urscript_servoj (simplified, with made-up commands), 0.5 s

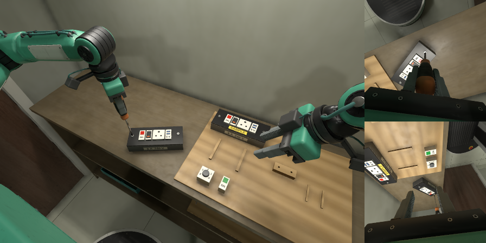R joints 119 74 -110 109 -51 77 123, 507 -322 244, 0 56 -83, -100 1 1, 46. L joints 95 37 -81 117 99 -99 -131, 481 114 203, 0 0 -100, 54 84 0, 29. Torso joints 581. Base. Camera 195 -291 635, 56 34 -76, 48 -88 -4
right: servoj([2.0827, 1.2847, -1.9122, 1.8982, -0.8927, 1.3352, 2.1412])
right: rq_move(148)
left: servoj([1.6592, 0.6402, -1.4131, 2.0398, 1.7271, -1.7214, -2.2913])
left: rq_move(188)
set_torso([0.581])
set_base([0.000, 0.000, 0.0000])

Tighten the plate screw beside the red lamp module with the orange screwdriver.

left: servoj([1.6850, 0.6376, -1.4260, 2.0352, 1.7491, -1.7177, -1.8074])
left: rq_move(211)
set_base([0.000, 0.000, 0.0002])
